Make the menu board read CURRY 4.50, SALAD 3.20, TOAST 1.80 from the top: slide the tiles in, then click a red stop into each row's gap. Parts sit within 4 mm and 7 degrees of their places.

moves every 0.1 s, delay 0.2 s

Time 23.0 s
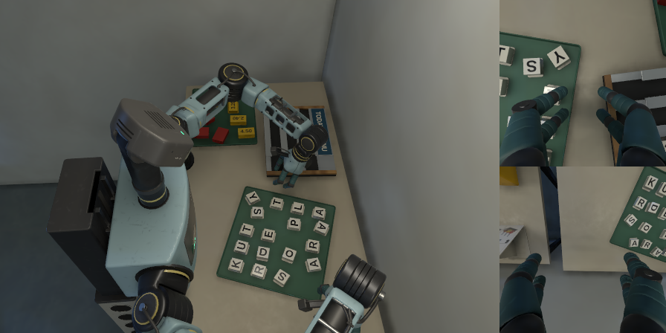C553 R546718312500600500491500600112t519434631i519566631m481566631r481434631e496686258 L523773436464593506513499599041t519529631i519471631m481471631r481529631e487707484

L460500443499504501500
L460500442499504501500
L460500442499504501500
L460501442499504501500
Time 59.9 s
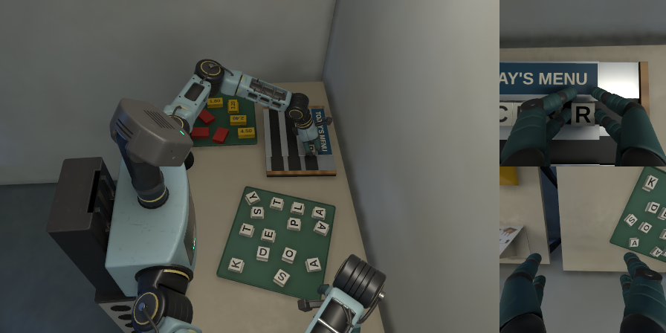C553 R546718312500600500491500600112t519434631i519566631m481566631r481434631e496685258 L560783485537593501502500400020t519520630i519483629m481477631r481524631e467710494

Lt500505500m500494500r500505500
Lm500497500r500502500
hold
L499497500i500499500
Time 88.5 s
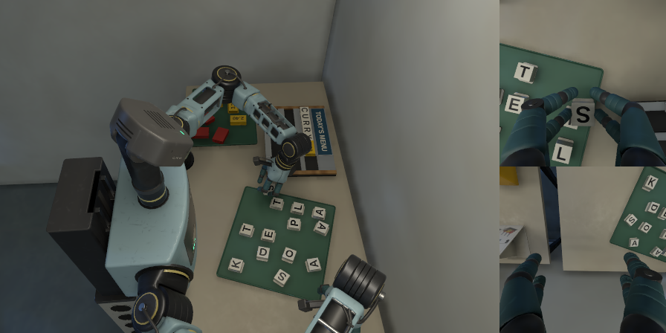C553 R546718312500600500491500600112t519434631i519566631m481566631r481434631e496685258 L518773441462593500501501600015t519517629i519486628m481477631r481525631e479711488

L533501551501498499500
L533503550
L529507545501499499500
L525509539502499499500
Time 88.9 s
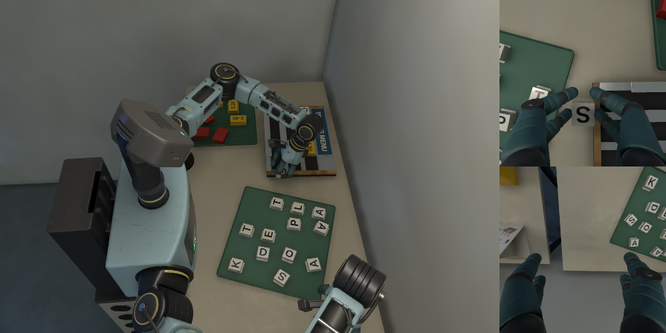C553 R546718312500600500491500600112t519434631i519566631m481566631r481434631e496686258 L528773456462592499499501600015t519517629i519486628m481477631r481525631e480709488

L518510528
L512510519501499499500
L506507510
hold
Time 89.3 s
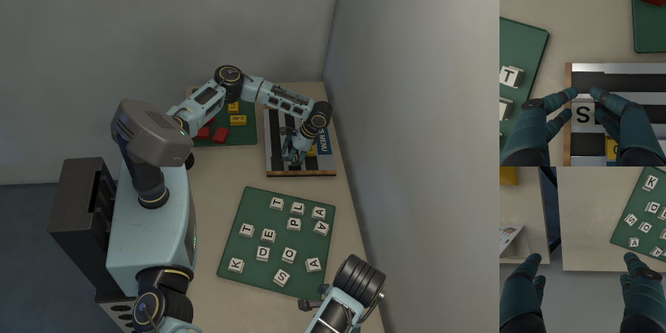C553 R546718312500600500491500600112t519434631i519566631m481566631r481434631e496686258 L537776469462592499498501600015t519517629i519486628m481477631r481525631e484711486

hold
hold
L500505499
L500511499501501500500
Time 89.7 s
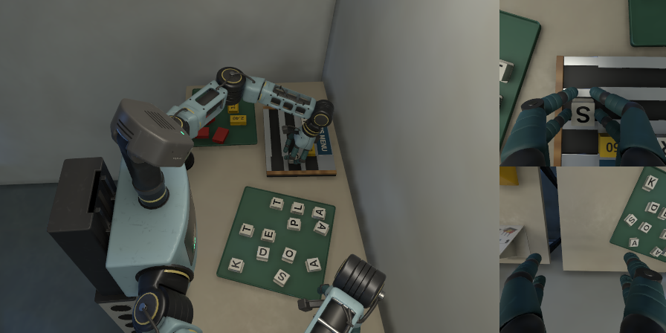C553 R546718312500600500491500600112t519434631i519566631m481566631r481434631e496686258 L537777471462593499497500600015t519517629i519486628m481477631r481525631e484711486

L499514499
L499512500
L499509500
L499506500500500499500
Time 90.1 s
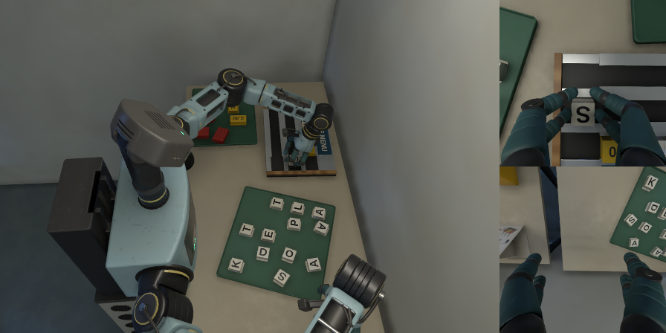C553 R546718312500600500491500600112t519434631i519566631m481566631r481434631e496686258 L538782471462593500498500600015t519517629i519486628m481477631r481525631e485713485

L499504500
hold
hold
hold
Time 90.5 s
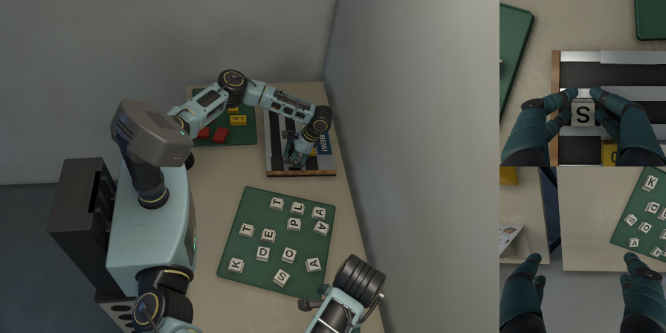C553 R546718312500600500491500600112t519434631i519566631m481566631r481434631e496686258 L537783471463593500498500600015t519517629i519486628m481477631r481525631e485713485

L499500506
L498500513
L498500524
L498500531
L499500532
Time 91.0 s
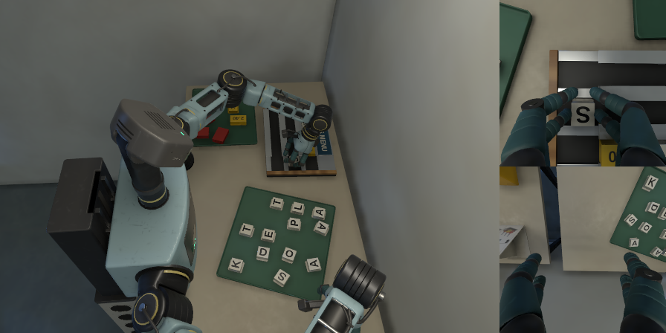C553 R546718311500600500491500600112t519434631i519566631m481566631r481434631e496686258 L537783473463593500498500600015t519517629i519486628m481477631r481524631e484713486

L499500528
L499500519
hold
hold
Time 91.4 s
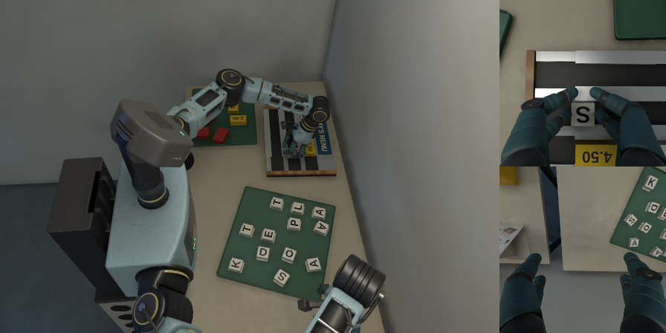C553 R546718312500600500491500600112t519434631i519566631m481566631r481434631e496686258 L537783483463593499498500600015t519517629i519486628m481477631r481524631e483713486

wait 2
Lt500501500i500499500m500507498r500493498
Lt500506501i500493501m500502499r500498499
Lt500511502i500486503m500495501r500504501
Lt500511502i500485503m500494501r500505501
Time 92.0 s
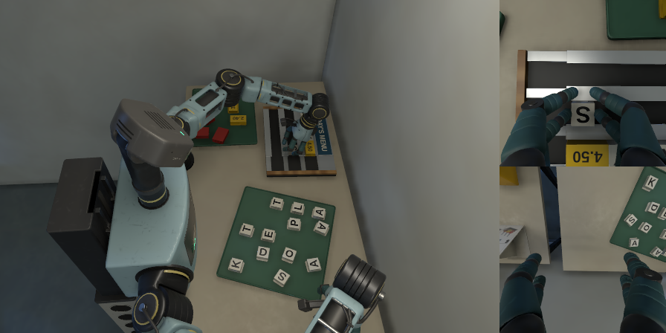C553 R546718312500600500491500600112t519434631i519566631m481566631r481434631e496686258 L537783485463593500498500600016t519518629i519485628m481477631r481524630e483713486

Lt500508501m500493501r500506501
Lm500496500r500504500
Li500498500r500502500
hold
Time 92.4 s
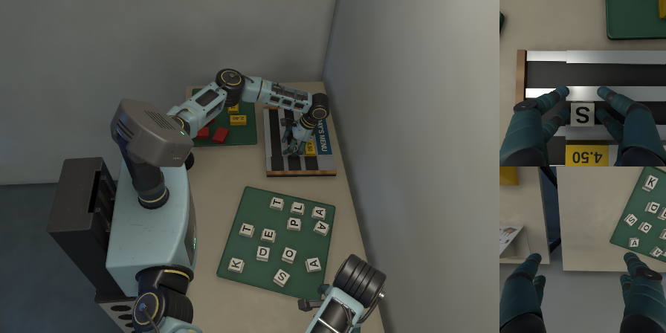C553 R546718312500600500491500600112t519434631i519566631m481566631r481434631e496686258 L537783485463593500498500600042t519529631i519471631m481471631r481529631e483713486

L499493499
L499483500
L500476496500501500500
L501476489500503500500e501490500
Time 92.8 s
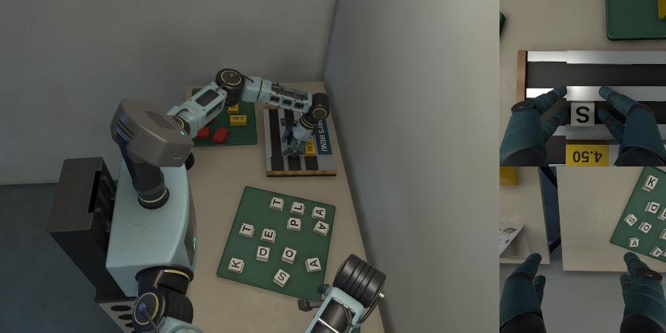C553 R546718312500600500491500600112t519434631i519566631m481566631r481434631e496686258 L537781485463593500498500600044t519530631i519470631m481470631r481530631e483713486

L504481478500505500500e508491496
L507486467500507500500
L510490454500509500500
L512494443500510500500
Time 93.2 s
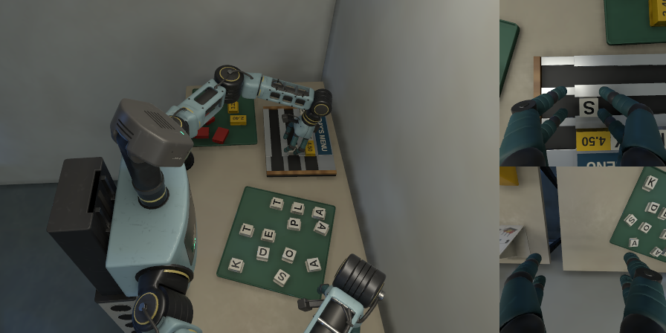C553 R546718312500600500491500600112t519434631i519566631m481566631r481434631e496685258 L539774477463593502505500600044t519530631i519470631m481470631r481530631e484710486

L513496436500511500500
L514498433499511500500
L514499432499510500500e532501470
L515500432499510500500
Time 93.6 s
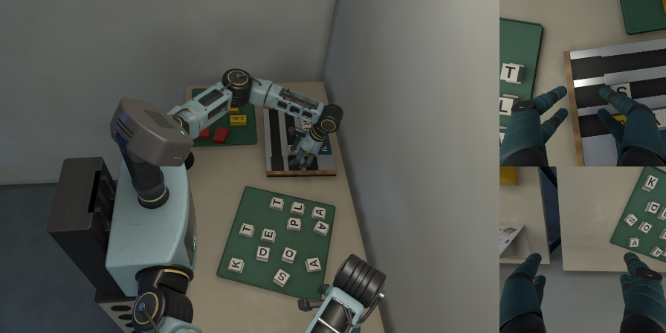C553 R546718312500600500491500600112t519434631i519566631m481566631r481434631e496685258 L544773459464593507516499599044t519530631i519470631m481470631r481530631e492710480

L515499432500510500500
L515500433500510500500
L514500433499510500500
L514502433499510500500
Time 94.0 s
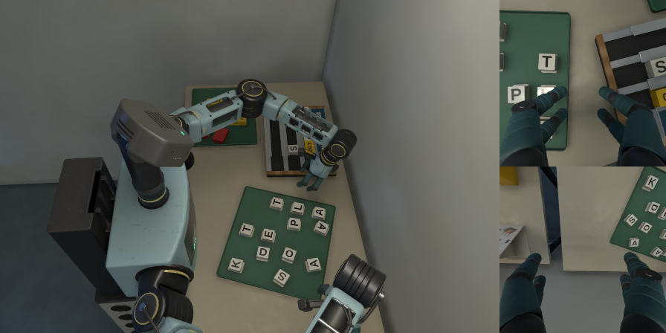C553 R546718312500600500491500600112t519434631i519566631m481566631r481434631e496685258 L550773433464593512529499596044t519530631i519470631m481470631r481530631e503711467

L513504437499511500500e524503446
L512506444500511499500e519502448
L509507456500509499500
L506508469500507499500
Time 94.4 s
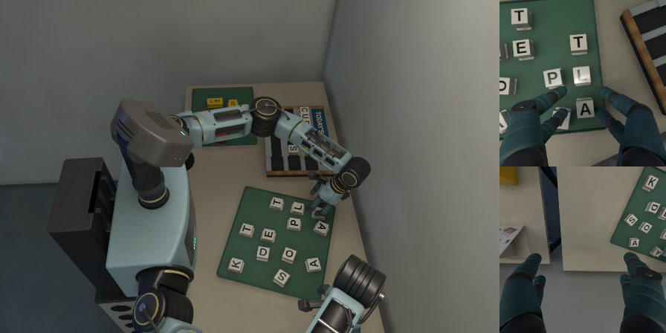C553 R546718311500600500491500600112t519434631i519566631m481566631r481434631e496685258 L555774412465592516541500591044t519530631i519470631m481470631r481530631e512712450

L503507482499505499500
hold
hold
hold
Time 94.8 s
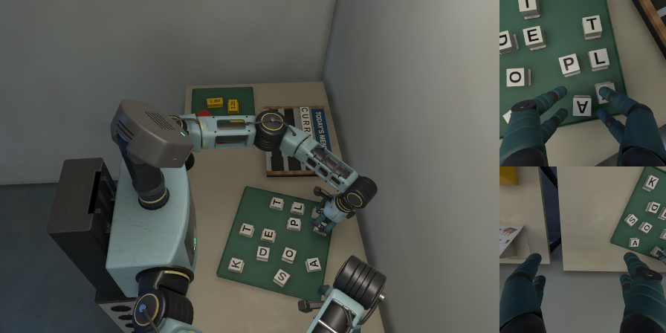C553 R546718311500600500491500600112t519434631i519566631m481566631r481434631e496685258 L557777405466593517546500589044t519530631i519470631m481470631r481530631e514714441

L499500501
hold
L499501501
L499507501
L499514502
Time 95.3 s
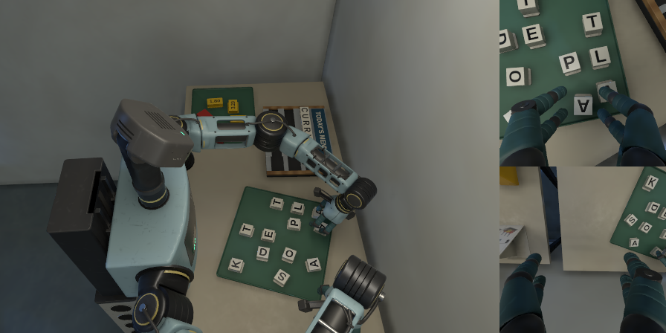C553 R546718311500600500491500600112t519434631i519566631m481566631r481434631e496685258 L557777405467593517546500589044t519530631i519470631m481470631r481530631e514714441

L499519502
L499519502
L499515501
L498511500
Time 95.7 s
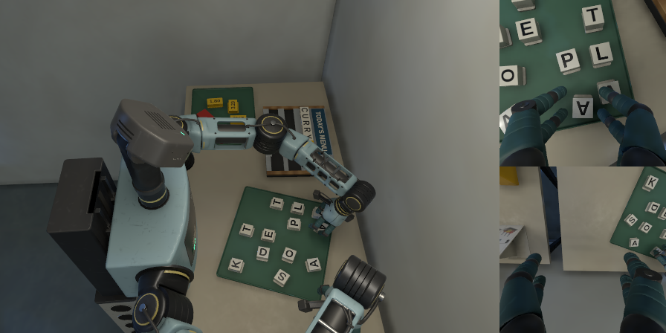C553 R546718311500600500491500600112t519434631i519566631m481566631r481434631e496685258 L557783406467593517546500589044t519530631i519470631m481470631r481530631e514716440

hold
L499502501
hold
L499500501
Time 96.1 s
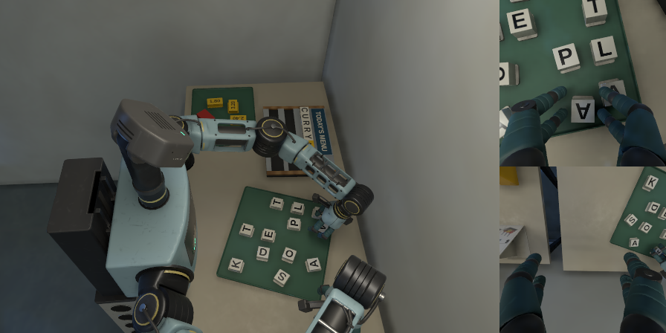C553 R546718311500600500491500600112t519434631i519566631m481566631r481434631e496685258 L557785406467593517546500589044t519530631i519470631m481470631r481530631e514718440

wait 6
Lt500495500i500505500m500505500r500495500
hold
Lt500495500i500505500m500505500r500495500
Lt500495500i500506500m500505500r500495500
Lt500495500m500505500r500495500
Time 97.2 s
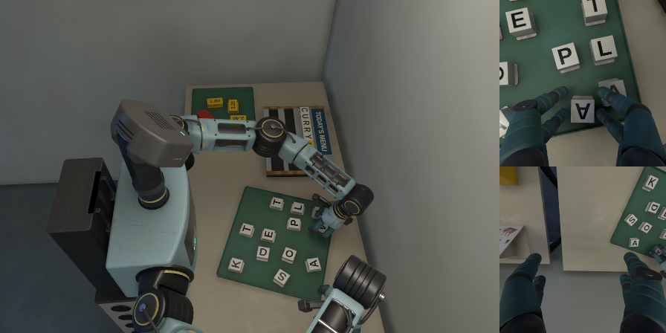C553 R546718311500600500491500600112t519434631i519566631m481566631r481434631e496685258 L557785406467593517546500589037t519526631i519474631m481473631r481527631e514718439

Lt500497499i500505499m500505499r500494499
Lt500495498i500509497m500510497r500490497
Lm500510497r500490497
L498494501
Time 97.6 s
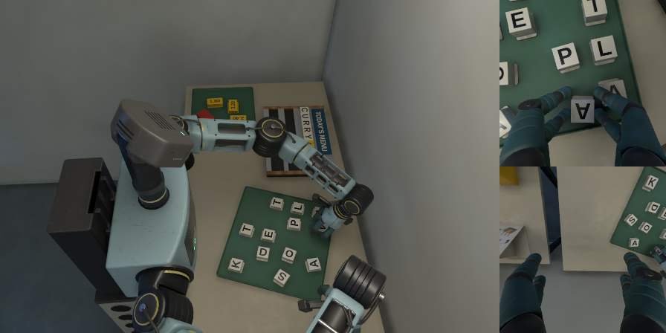C553 R546718311500600500491500600112t519434631i519566631m481566631r481434631e496685258 L557785406467593517546500589026t519521631i519479631m481476631r481524631e514718439

L498484501
L498475504500499500500i500501500
L496472510500497500500
L494476521500494500500e497488522
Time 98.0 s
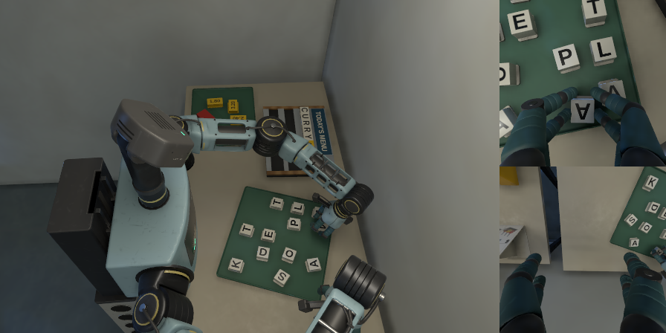C553 R546718311500600500491500600112t519434631i519566631m481566631r481434631e496685258 L557783406467593517546500589016t519518629i519486629m481476631r481524631e514716441

L490480533500491500500e493489533
L487486545500489500500t500503502i500493502m500503500r500497500e488490542
L484491555500488501500
L482495562500488501500i500494502m500504500r500496500
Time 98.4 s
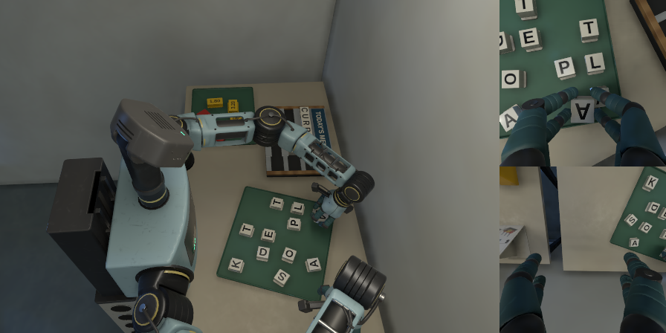C553 R546718311500600500491500600112t519434631i519566631m481566631r481434631e496685258 L554774415466593514538500593017t519518630i519485629m481476631r481524631e511712452

L481497565500488501500m500505499r500495499
L481499566500488501500m500506499r500494499
L481500566500487501500m500507499
L481501566500487501500r500493499e469496536
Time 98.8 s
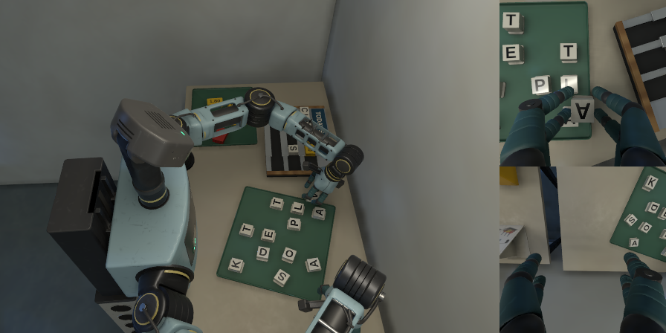C553 R546718311500600500491500600112t519434631i519566631m481566631r481434631e496685258 L549773433465593510526500597025t519521631i519480631m481476632r481524632e502711469

L481502566500488500500m500508498r500492498
L483504561501488500500
L484507554501488500500m500509498r500491498
L487509542501489501500
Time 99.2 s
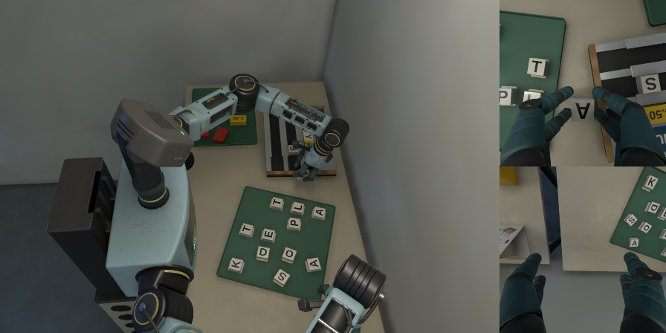C553 R546718312500600500491500600112t519434631i519566631m481566631r481434631e496686258 L542774458463593503510500600026t519521631i519479631m481476632r481524632e490710481

L491509531500492501500m500509498r500490497
L494508519500495500500m500510497
Lr500489497
Lm500511497r500489497
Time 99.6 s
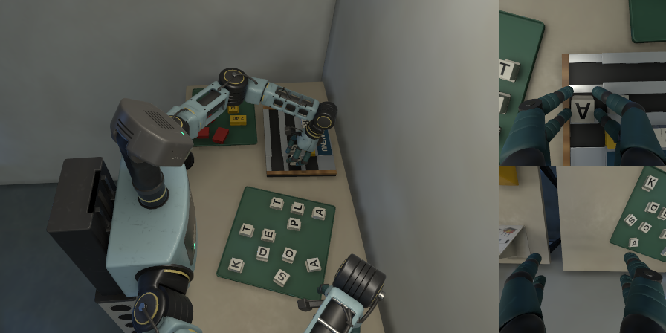C553 R546718312500600500491500600112t519434631i519566631m481566631r481434631e496686258 L539777470462593499499501600026t519521631i519479631m481476632r481524632e485711485

L499499500501500500500
Lm500512497r500488497
Lr500488496
Lm500513496r500487496
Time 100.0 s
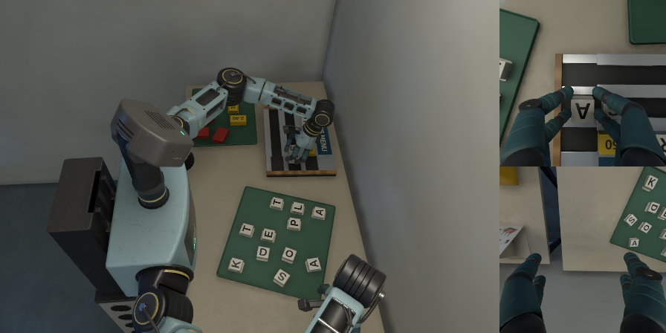C553 R546718312500600500491500600112t519434631i519566631m481566631r481434631e496686258 L538777471463593499498500600026t519521631i519479631m481476632r481524632e485711485

hold
L499499499m500514496r500486496
L499499498
Lm500515496
Lm500515495r500485495
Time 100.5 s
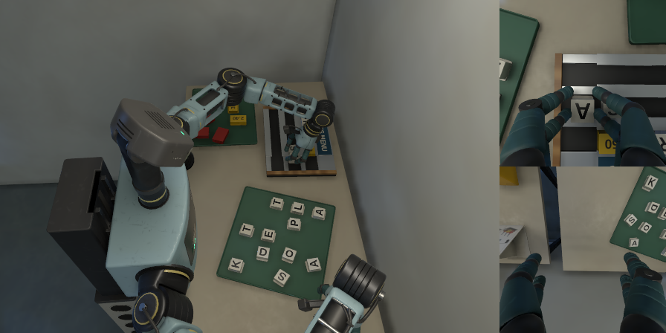C553 R546718312500600500491500600112t519434631i519566631m481566631r481434631e496686258 L538777471463593499498500600026t519521631i519479631m481476632r481523632e485711485

Lm500516495
Lr500484495
hold
L499501500t500504500i500496500m500513495r500487496
L499505500
L499510499500501500500r500488495
L499512499
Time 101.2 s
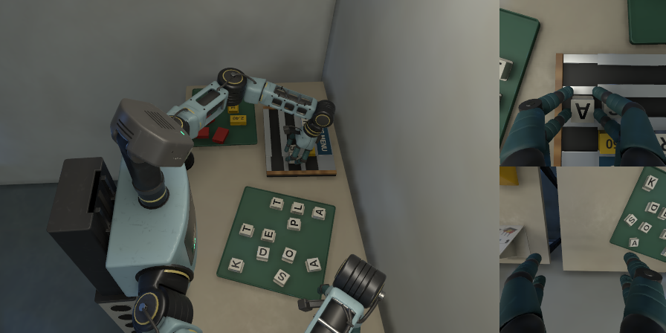C553 R546718312500600500491500600112t519434631i519566631m481566631r481434631e496686258 L538778471463593499498500600029t519523631i519478631m481476631r481523631e485712485

L499512499
L499509500m500512496r500488496
L499507500
hold
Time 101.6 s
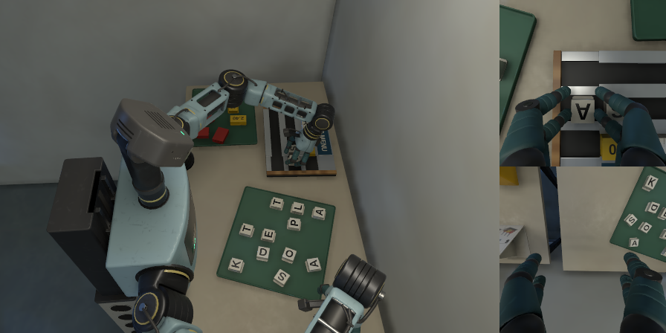C553 R546718312500600500491500600112t519434631i519566631m481566631r481434631e496686258 L538782471462593500499500600033t519525631i519476631m481477631r481524631e486713484

Lm500511497
Lr500488497
hold
hold
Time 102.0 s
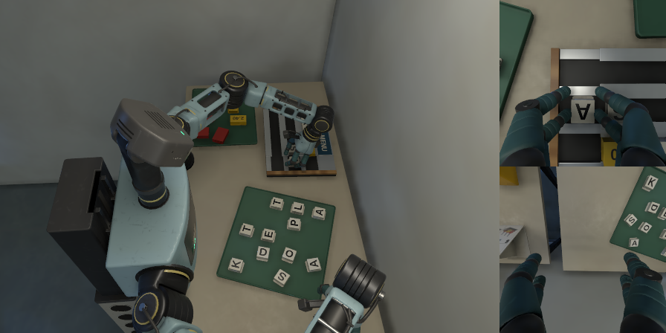C553 R546718312500600500491500600112t519434631i519566631m481566631r481434631e496686258 L539783471462593500499500600033t519525631i519476631m481477631r481524631e486714484

L499500506m500510497
L499500513r500489497
L499500524
L499500531
L499500532m500510498r500489498e498497501
L498500528e501497500
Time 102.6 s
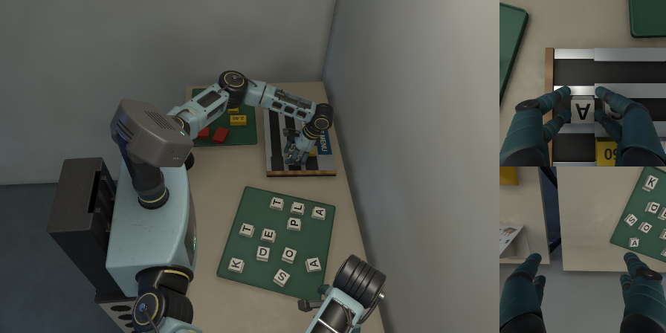C553 R546718312500600500491500600112t519434631i519566631m481566631r481434631e496686258 L539783476462593500499500600033t519525631i519475631m481477631r481524631e485714485

L498499518m500509498
L499500509r500490498
hold
Lr500491498
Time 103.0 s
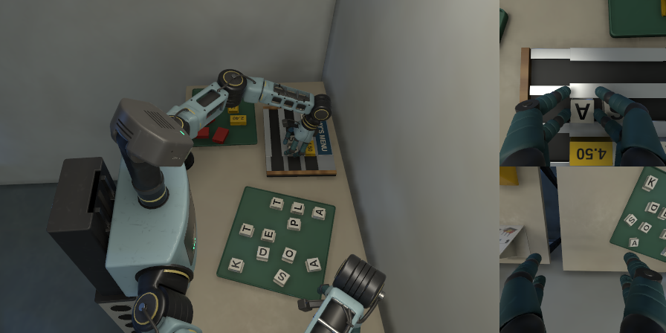C553 R546718312500600500491500600112t519434631i519566631m481566631r481434631e496685258 L538783484462593499499500600033t519525631i519475631m481476631r481523631e484713485

L499500500
hold
Lt500504500i500495500m500504498r500497498
Lr500498498
Li500496500m500503499r500499499
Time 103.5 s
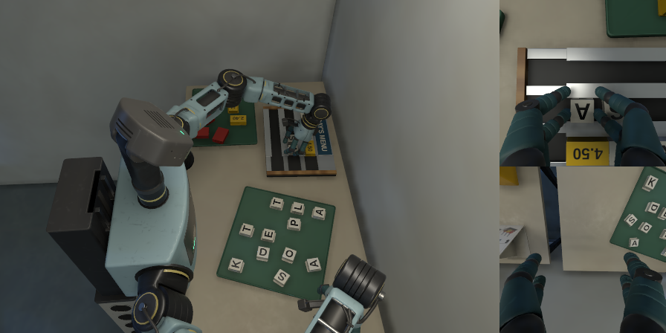C553 R546718312500600500491500600112t519434631i519566631m481566631r481434631e496685258 L538783485463593500499500600037t519527631i519474631m481475631r481524631e485713485

Lm500502499r500499499
Lm500501500r500499500
Lm500500499r500501500
L499493500m500499500
L499483499m500499500r500501500
L499476496m500498501r500502500
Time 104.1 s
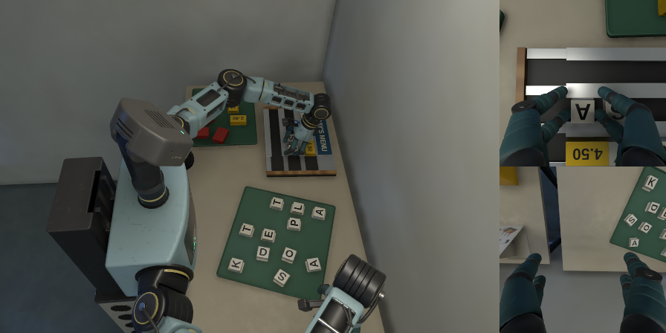C553 R546718312500600500491500600112t519434631i519566631m481566631r481434631e496685258 L538783485462593500499500600042t519529631i519471631m481475630r481525630e484713485

L498476490500501500500m500497501r500503501
L498481481500503500500m500497501
L498486470500505500500
L498491459500506501500
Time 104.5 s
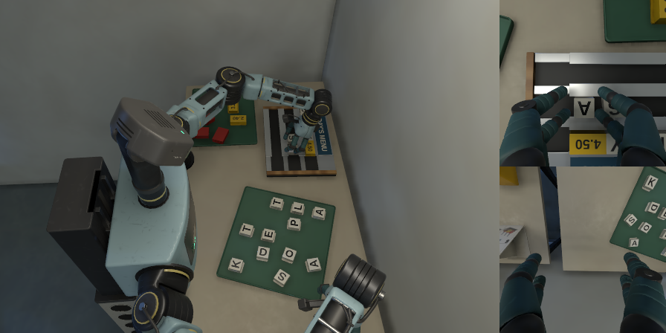C553 R546718312500600500491500600112t519434631i519566631m481566631r481434631e496685258 L538775482463593500500500600042t519529631i519471631m481472631r481528631e483710486

L498494449500506501500
L498496443499506501500e513498491
L498498440499506500500
L497499439499506500500
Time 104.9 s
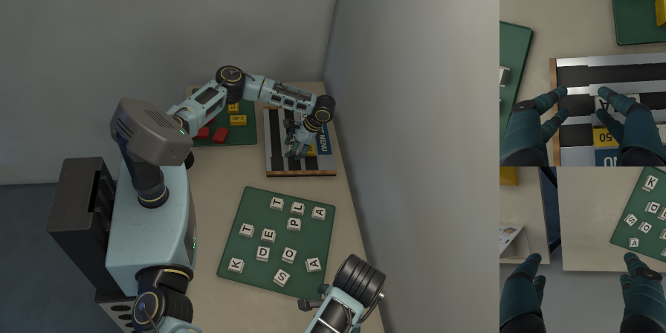C553 R546718312500600500491500600112t519434631i519566631m481566631r481434631e496685258 L538773467463593504507499600042t519529631i519471631m481472631r481529631e485710485

L497499439499506500500
L497500439499507500500
L497502440499507500500
L497504443499506500500
